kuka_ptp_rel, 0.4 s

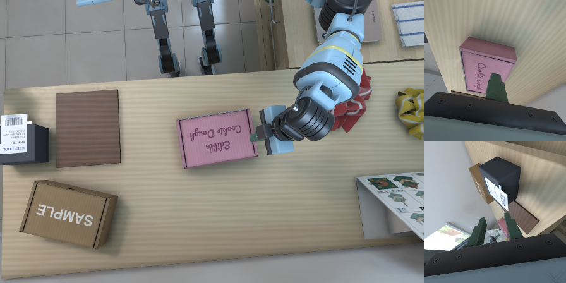R joints 150 123 -98 102 -49 67 -128, 363 -584 137, 80 47 -37, -45 6 -89, 40. L joints 135 25 -92 64 -62 86 -52, 623 113 136, -2 -38 -93, 100 -5 0, 0. Torso joints 363. Base. Camera 695 -34 860, -12 4 -99, 21 98 2

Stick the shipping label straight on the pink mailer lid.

R: PTP_REL {A1 -1.39, A2 -2.58, A3 -7.66, A4 -0.82, A5 2.05, A6 -7.64, A7 -5.52}
L: PTP_REL {A1 -0.01, A2 0.06, A3 0.00, A4 0.08, A5 0.00, A6 -0.03, A7 0.01}
